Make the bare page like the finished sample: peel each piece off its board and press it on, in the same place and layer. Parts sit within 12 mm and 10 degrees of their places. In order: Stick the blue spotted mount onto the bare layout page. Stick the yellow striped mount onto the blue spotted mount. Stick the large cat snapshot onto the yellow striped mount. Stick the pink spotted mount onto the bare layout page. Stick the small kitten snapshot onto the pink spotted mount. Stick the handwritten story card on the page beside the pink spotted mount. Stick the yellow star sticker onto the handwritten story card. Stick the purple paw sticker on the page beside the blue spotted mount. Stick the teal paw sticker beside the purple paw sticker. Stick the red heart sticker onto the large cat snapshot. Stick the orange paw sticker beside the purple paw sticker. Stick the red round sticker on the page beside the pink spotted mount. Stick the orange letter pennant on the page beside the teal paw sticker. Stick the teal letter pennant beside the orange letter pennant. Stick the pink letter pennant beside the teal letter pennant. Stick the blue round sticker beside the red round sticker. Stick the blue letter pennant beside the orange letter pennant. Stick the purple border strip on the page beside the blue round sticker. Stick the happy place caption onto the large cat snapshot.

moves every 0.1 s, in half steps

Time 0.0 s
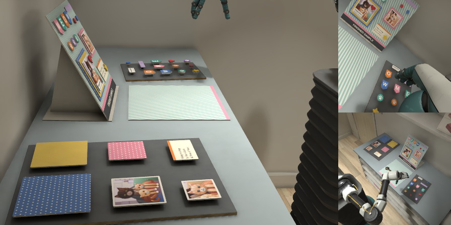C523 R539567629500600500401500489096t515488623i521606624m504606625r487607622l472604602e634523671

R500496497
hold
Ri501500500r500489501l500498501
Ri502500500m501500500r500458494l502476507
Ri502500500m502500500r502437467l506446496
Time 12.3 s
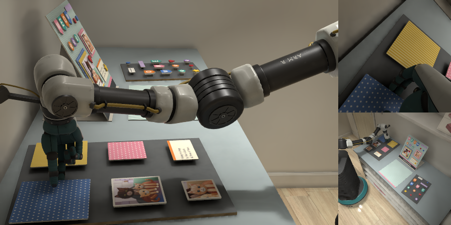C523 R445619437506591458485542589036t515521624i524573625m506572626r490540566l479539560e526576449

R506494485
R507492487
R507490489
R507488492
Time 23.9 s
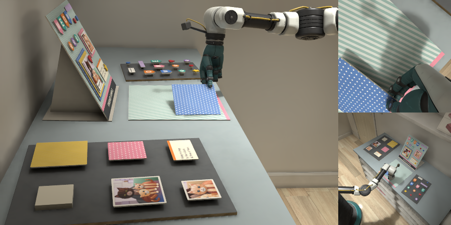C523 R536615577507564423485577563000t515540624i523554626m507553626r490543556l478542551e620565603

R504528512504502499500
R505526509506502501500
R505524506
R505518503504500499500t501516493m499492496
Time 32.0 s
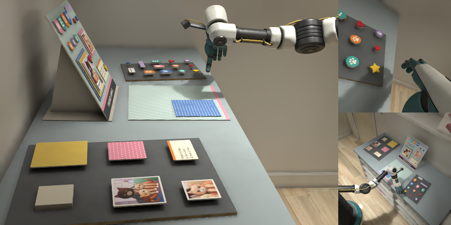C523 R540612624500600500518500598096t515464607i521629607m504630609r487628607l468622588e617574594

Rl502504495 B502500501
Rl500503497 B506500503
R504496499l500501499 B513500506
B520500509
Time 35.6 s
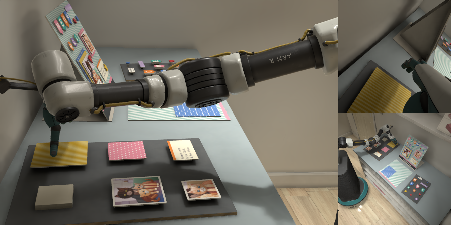C523 R439613467500600500482500598096t515464606i521630607m504630609r487631605l469625583e523573467

hold
hold
hold
hold
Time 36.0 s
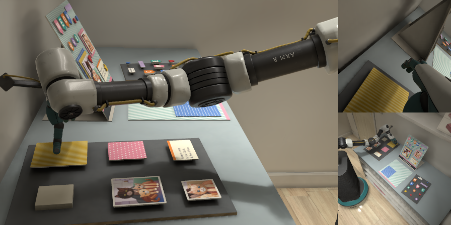C523 R440612468500600500482500598096t515464606i521630607m504630609r487631605l469625583e523574466

hold
hold
hold
R506506508t500504505i500495505m500495505r500494505l502496505
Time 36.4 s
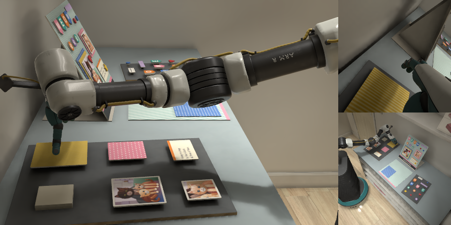C523 R440612468500600500482500598096t515464606i521630607m504630609r487631605l469625583e523574466

R506518511
R504532512500502500500t500504504i500494505m500494504r500494505l501495505
R506540511t500504502i500492505m500494504r500494504l501495505
R507538505t500503502m500494504r500495504
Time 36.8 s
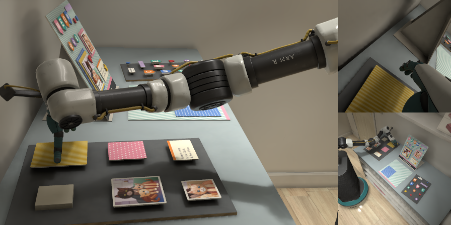C523 R440619470500600500483500599096t515469612i521622614m504623614r487623611l471619590e524576466

R505526503t500503502i500496503r500496503
R506510501t500503502l501498502
Rt500503502
R506496501t500501501l500499501
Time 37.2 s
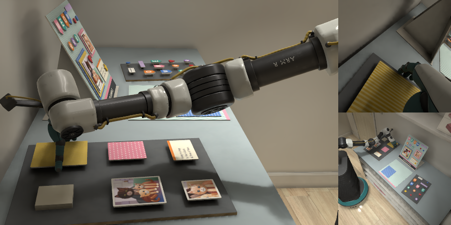C523 R440623470500600500483500599096t515473615i521618617m504619617r488619614l472616593e524577465

Rt500502501i500496502m500498501r500493504l500494505
Rt500501500i500495503m500496503r500495503l500496503
Rt500505503i500495503m500496503r500495503l500496504
Ri500496503m500496503r500496503l500495504
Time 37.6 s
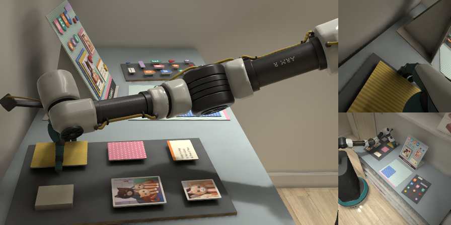C523 R440623470500600500483500599096t515475616i521614619m504616619r488614617l472612597e524577465

Rt500504503i500496503m500495503l500495504
Rt500503502i500501500m500495503r500496503l500496503
Rt500504502i500501499m500495503r500494502l500494504
Rt500499499m500495503r500499500
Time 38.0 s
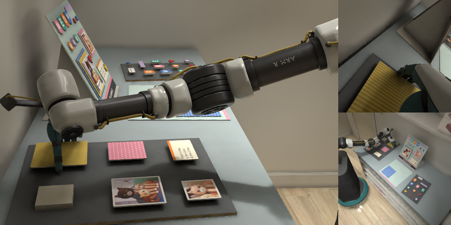C523 R440623470500600500483500599096t515480619i521613620m504610623r488611620l472605602e524577465

Rt500503501i500496502m499500500r500498501l500498501
Rt500508503i500494503m500499500r500499500
Rm500499499r500498501
Rm500498500r500497501
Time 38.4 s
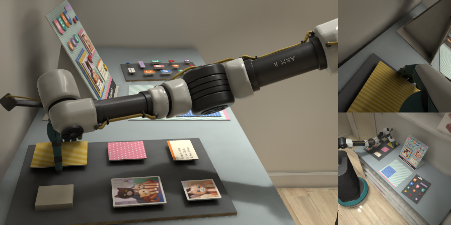C523 R440623470500600500483500599096t515481620i521612621m504611624r488611620l472601604e524577465

hold
Rt500505501r500496501
hold
R505496503
R505488503
R507478502
R506466501
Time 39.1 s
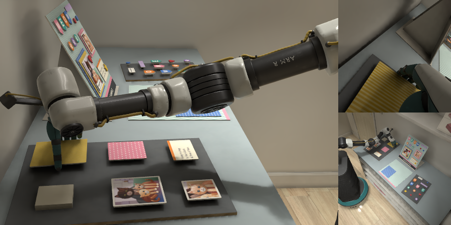C523 R440622470500600500483500599096t516482620i521613621m504611623r487611620l472601604e524577466

R507458502t497504501
R507460502
R507470502
R506482501
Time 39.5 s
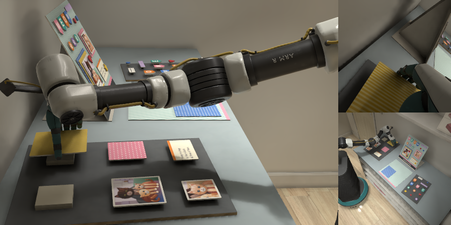C523 R440615470500600500483500599096t515482620i521612621m504611623r487611620l472601604e523574468

R506490501
hold
hold
B500501499
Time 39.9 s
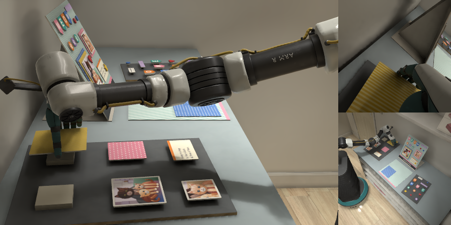C523 R440614470500600500483500599096t515482620i521612621m504611623r487611620l472601604e523574468

B498509491
B495522475
B492537459
B490549447
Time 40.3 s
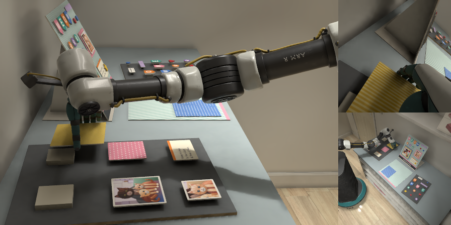C523 R453615485501600500492500600096t515482620i521612621m504611623r487611620l472601604e533573475

B490554442
R514494502 B490552443
B491545451
B494531465
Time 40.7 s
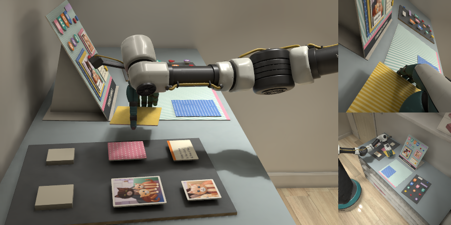C523 R484613508500600500507500600096t515482620i521612621m504611623r487611620l472602604e561573487

R494508502 B497516481
B501504491
B506501489
R499496498 B511503477
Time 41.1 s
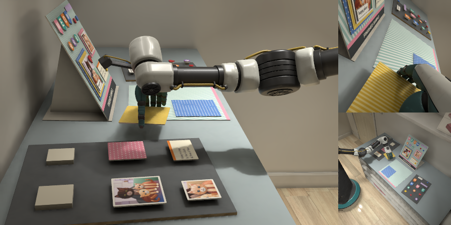C523 R487615515501600499512501599096t515482620i521612621m504611623r487611620l472602604e567574488

B516507465
B520510454
Rt498504501i499496502m501497501 B524512445
B528513437
